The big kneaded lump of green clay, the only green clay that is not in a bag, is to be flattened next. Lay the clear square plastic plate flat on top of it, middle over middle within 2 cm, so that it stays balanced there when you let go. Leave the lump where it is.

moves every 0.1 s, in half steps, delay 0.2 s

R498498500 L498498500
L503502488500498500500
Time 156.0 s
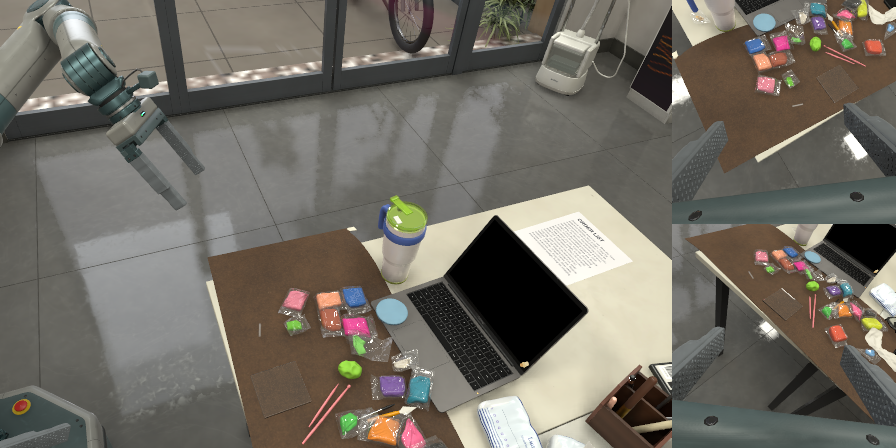C543 R432685326553559561582482446128e349705248 L442671449558579481494481402128e359631533

L513510473502496498500
L526520457504494499500
R498500498 L533526448504492499500
L535530444504490499500
L538534440504488499500
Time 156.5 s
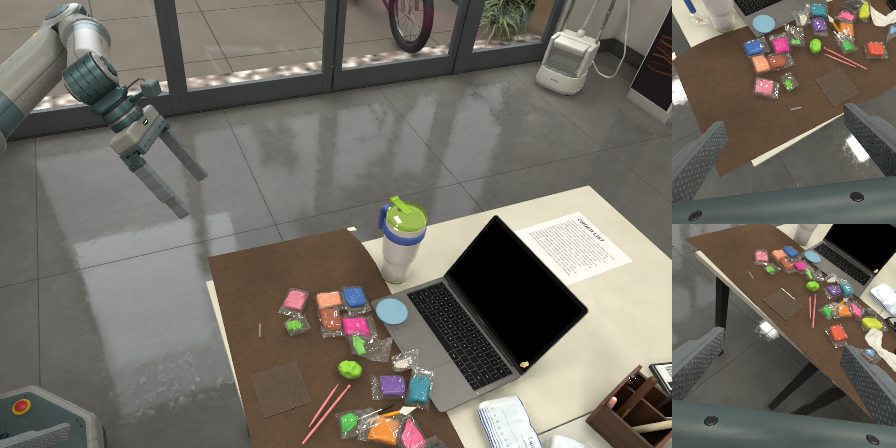C543 R432685326553559561582482446128e349705248 L445673445559579484496482402128e368635532

L541540433504488497500e668640400
L546548421506486497500e660622385
L549554413508484497500e642584379
L552558408509484495500e622554382
L552562408509484495500e603528388
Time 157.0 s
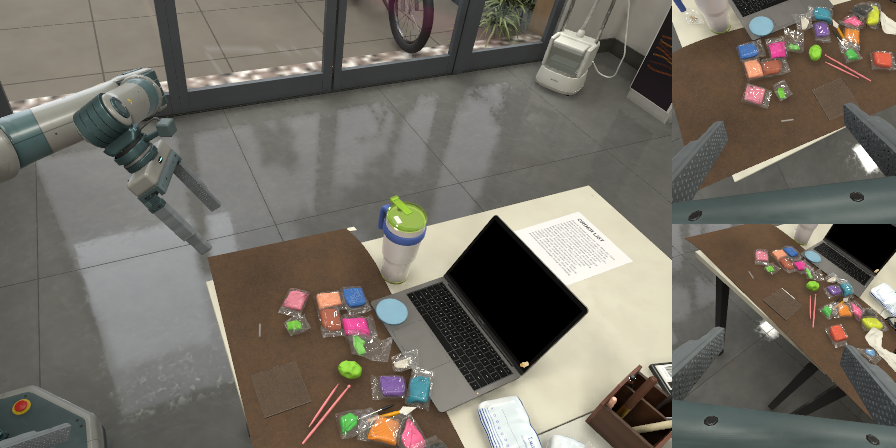C543 R432685326553559561582482446128e349705248 L455682431560579491505485401128e401661516

R496496500 L549568411509484495500e585510400
L549572413508484497500e577498401
L549574417506484497500e566494406
L548578419506484497500e559510401
L546580421507486495500e553510400
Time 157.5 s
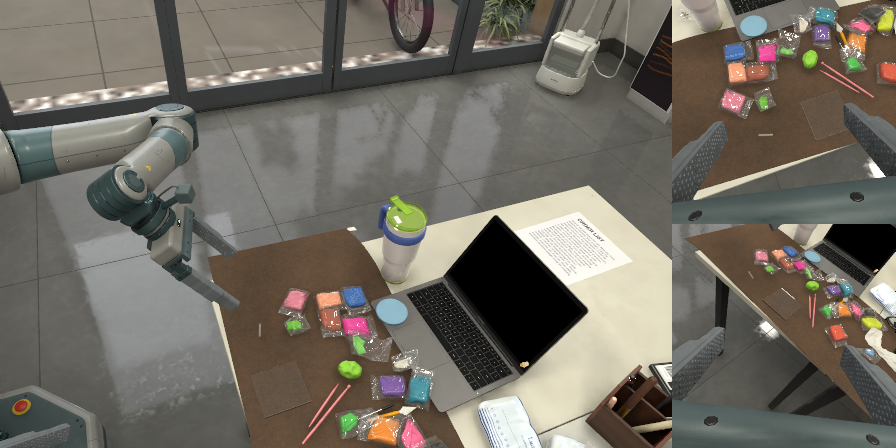C543 R432685326553559561582482446128e349705248 L467699410562578505518492402128e427667489

L546584423507486495500e547520401
L545588429506486497500e537536400
L546592435506484497500e529550401
L543596443506484497500e522552408
L538594454506486497500e513550425
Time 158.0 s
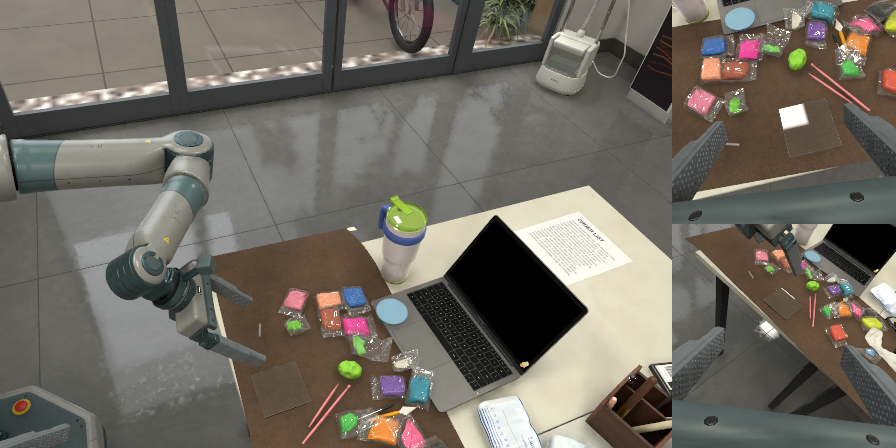C543 R432685326553559561582482446128e349705248 L478717394563576517529497404128e436672467

L534584470504490499500e505546442
L524566485504492499500
L517548496502494498500
L508526501
hold
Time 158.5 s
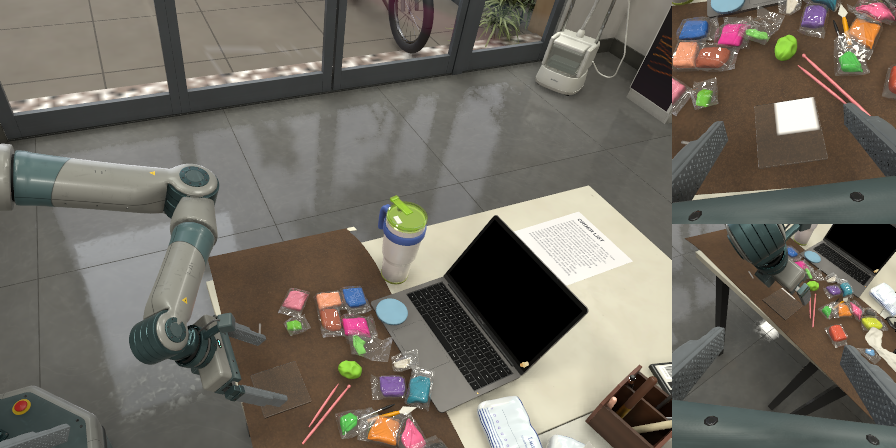C543 R432685326553559561582482446128e349705248 L485733387562574525537500407128e438681455

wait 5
L498496502
hold
hold
hold
L509512505500500500485
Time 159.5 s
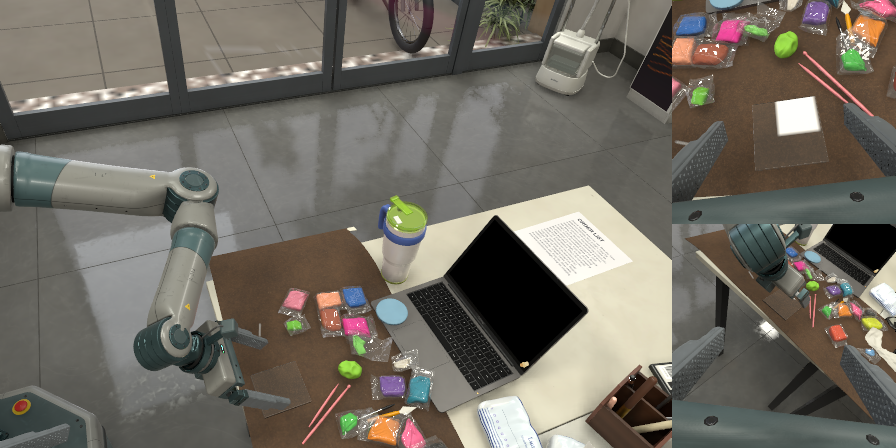C543 R432685326553559561582482446128e349705248 L486735388562574525538500407128e438682455

L519530510
L525552513
L523566511
L515564508
L506552503
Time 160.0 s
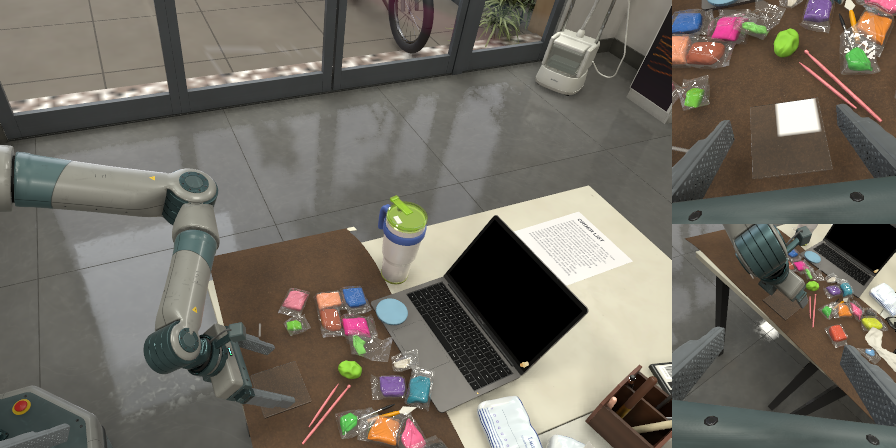C543 R432685326553559561582482446128e349705248 L489741389562574526538500407113e437683456

L500534502
L498520500
hold
L498504500
hold
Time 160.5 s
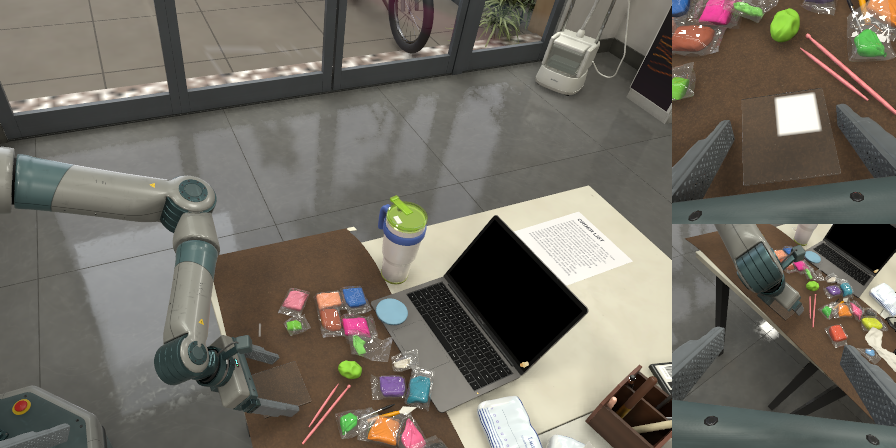C543 R432685326553559561582482446128e349705248 L491750390562574525538500407113e436688456

L498500500500500500479
hold
hold
hold
hold
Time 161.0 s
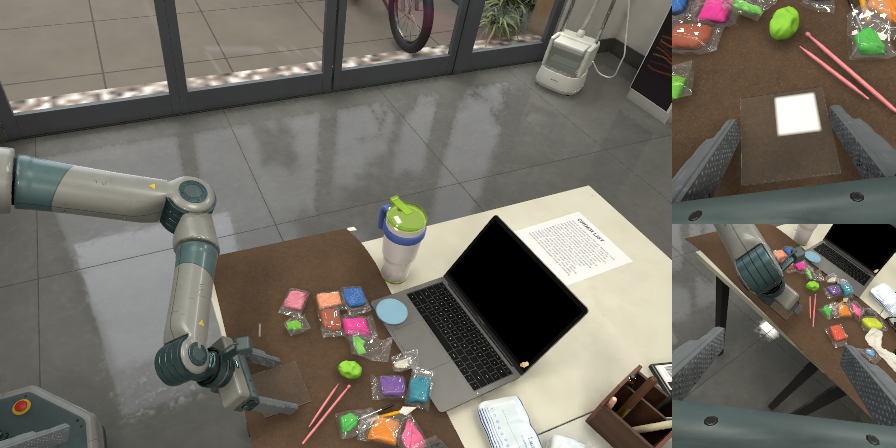C543 R432685326553559561582482446128e349705248 L491751390562574525538500407099e436688456

hold
L498484502500500500504
L500468502
L510442503
L525426507
L558422517
L587434527
L613458532
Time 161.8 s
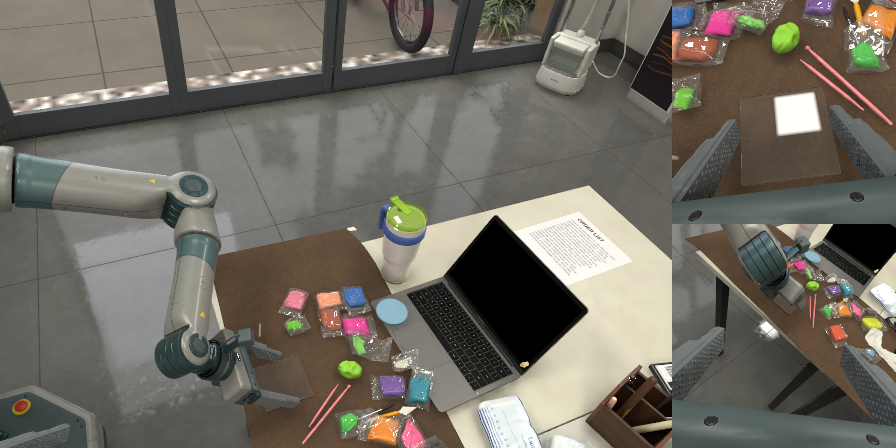C543 R432685326553559561582482446128e349705248 L493742391562574525537500407099e437683457

L621480533
L615498533
L601506529
L576510522
L553510515
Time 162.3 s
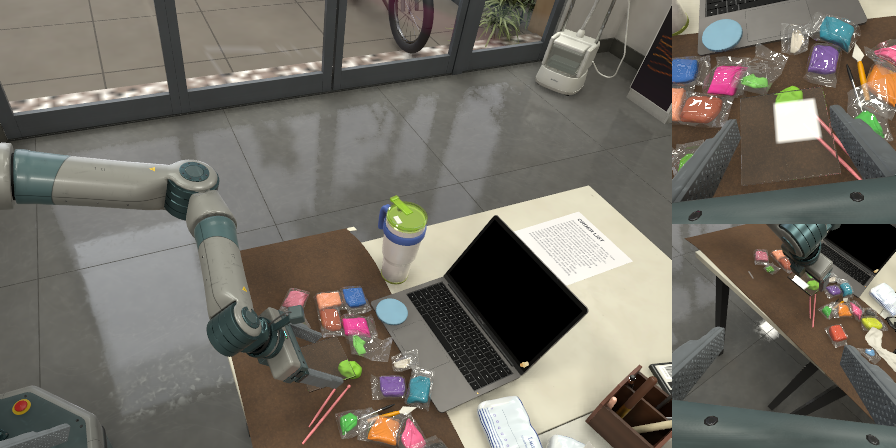C543 R432685326553559561582482446128e349705248 L514735397561574526538501408099e438678457

L527508507
L512504503
hold
hold
hold
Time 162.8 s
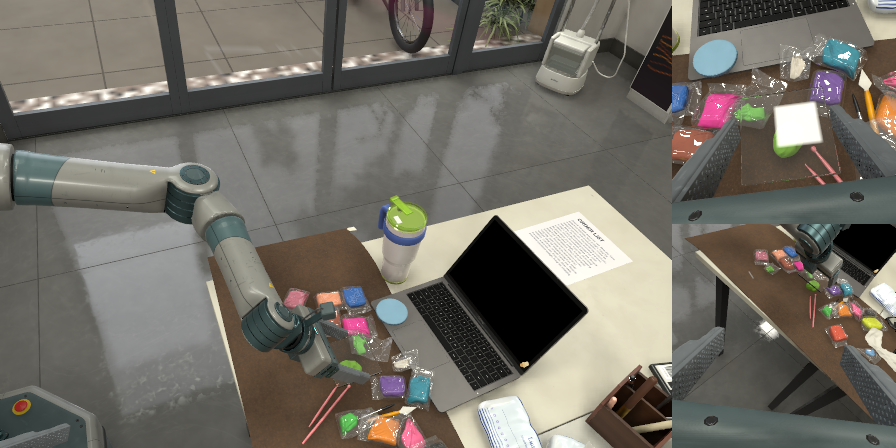C543 R432685326553559561582482446128e349705248 L526738400562574525538500407099e439678455

hold
hold
L496496500
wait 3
L502506500
L504514500
L504524500
L502526500
L500522500
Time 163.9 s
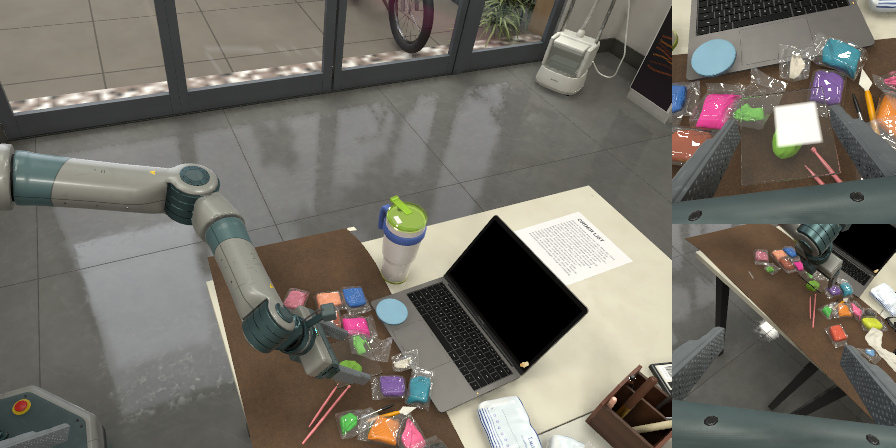C543 R432685326553559561582482446128e349705248 L527740400562574526538500407099e439679454

L498516500
L498510500
L498506500
L498504500
hold
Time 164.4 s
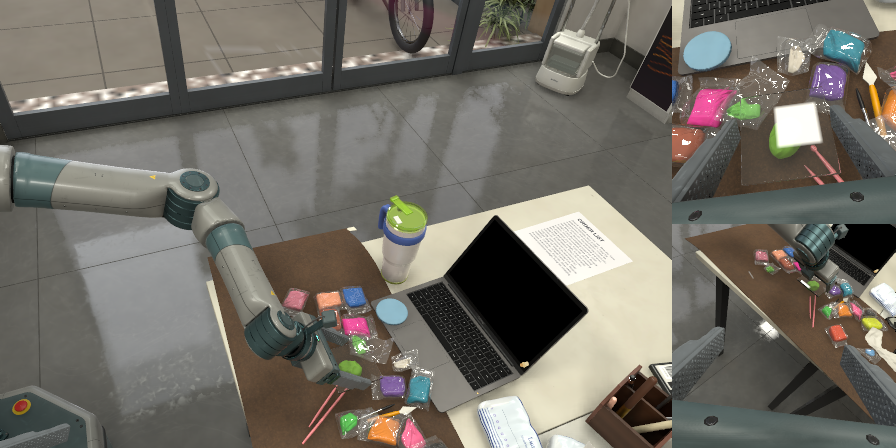C543 R432685326553559561582482446128e349705248 L527744400562574525538500407099e438681453

hold
hold
L498498500500500500514
hold
hold
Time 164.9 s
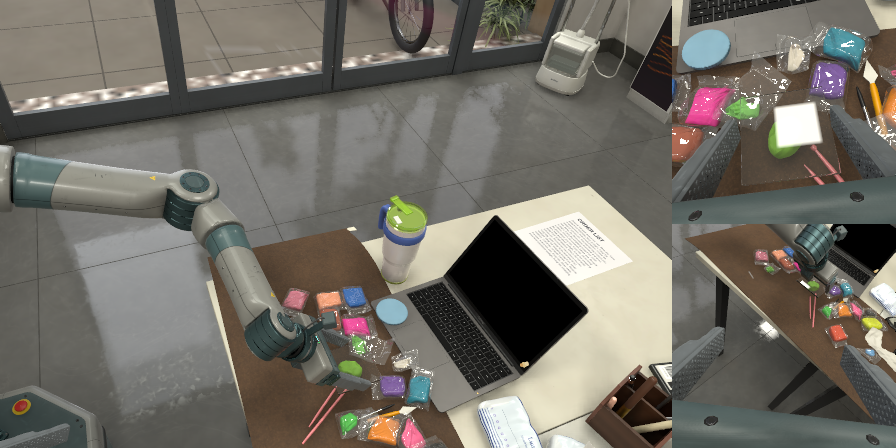C543 R432685326553559561582482446128e349705248 L527744400562574525538500407099e438682453

hold
L496494500
L494482499e504488497
L492468499500500500506
L483444494
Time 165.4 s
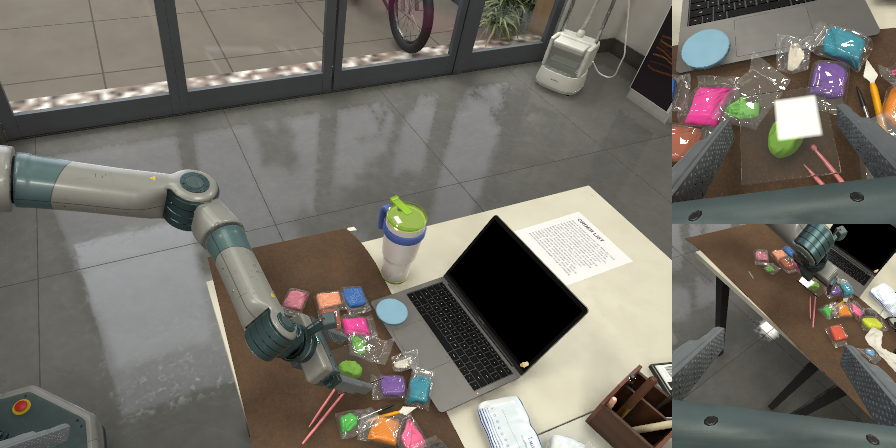C543 R432685326553559561582482446128e349705248 L527745400562574525538500407113e438682453

L471426488500500500506
L454410482
L442408479
L444422479
L452442482
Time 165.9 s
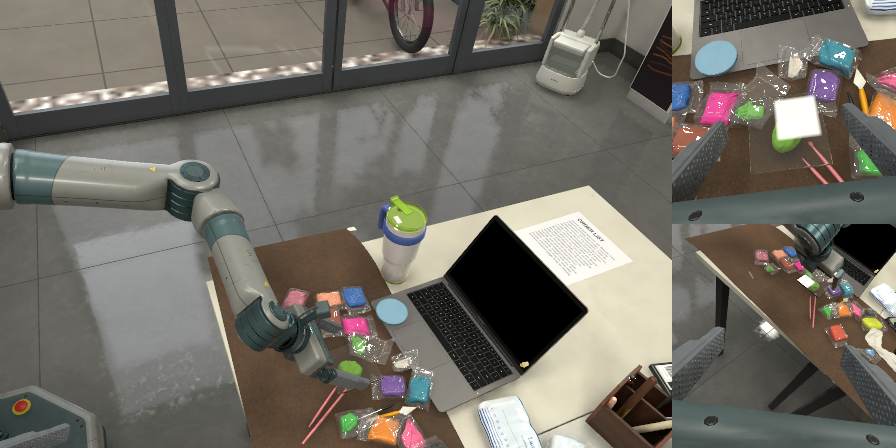C543 R432685326553559561582482446128e349705248 L521731398563574525537500407126e439674456

L469466488
hold
hold
hold
hold
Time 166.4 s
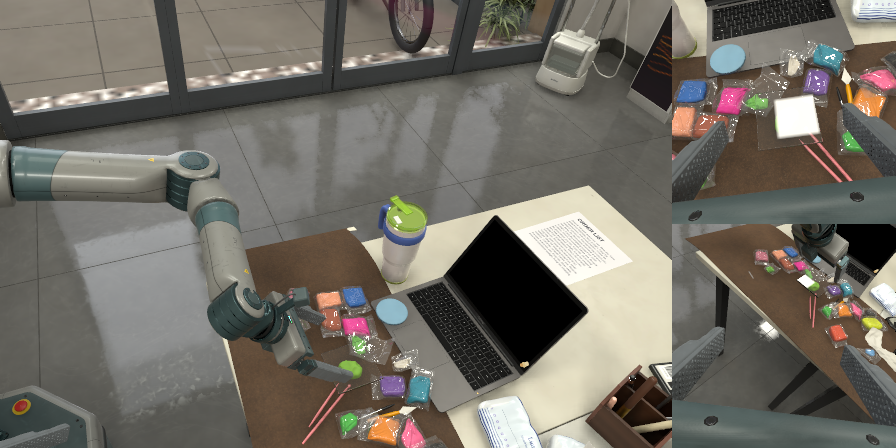C543 R432685326553559561582482446128e349705248 L514722395562574525537500407126e440672457

hold
hold
hold
hold
hold
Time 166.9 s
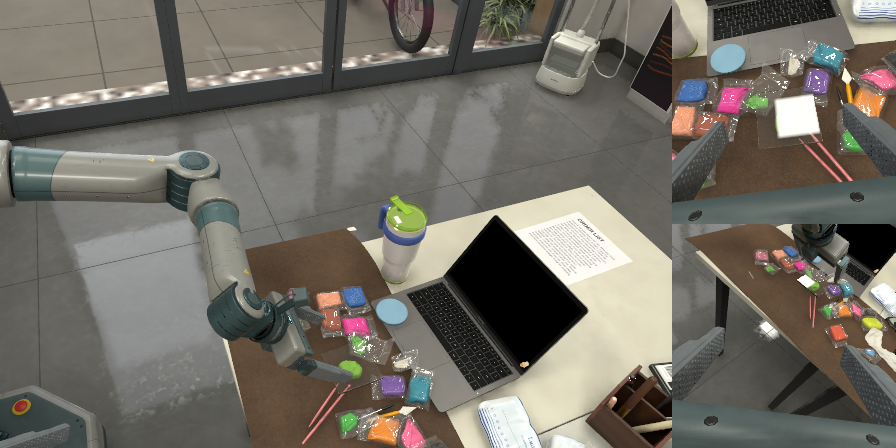C543 R432685326553559561582482446128e349705248 L514722395562574525538500407126e440672457

hold
hold
hold
hold
hold
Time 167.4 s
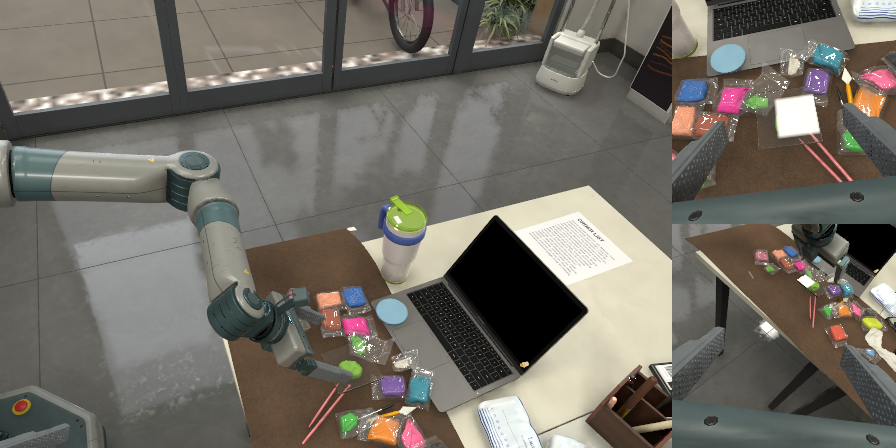C543 R432685326553559561582482446128e349705248 L514722395562574525538500407126e440672457

done
